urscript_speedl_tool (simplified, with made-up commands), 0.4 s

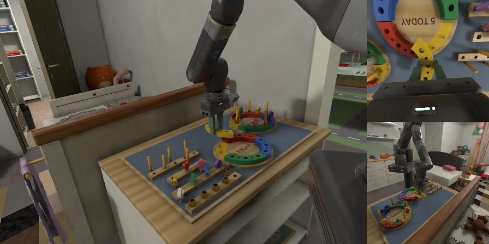R 93 363 762, 0 100 0, -74 0 -67, 31. Base. Camera 439, -3 39 92, 100 9 0

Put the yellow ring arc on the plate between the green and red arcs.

speedl(in_tool([0.037, 0.028, 0.005, 0.00, 0.01, 0.72]), a=5)
rq_move(206)
set_base([0.000, 0.000, 0.000])
